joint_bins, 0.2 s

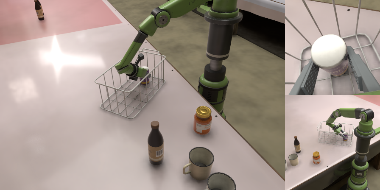R joints 1 103 39 -63 101 125, 358 -131 58, -61 -51 -61, -64 77 0, 53. Camera 705 900 723, -24 -77 -59, -94 34 -6

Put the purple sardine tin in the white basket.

128 127 130 128 127 129 105
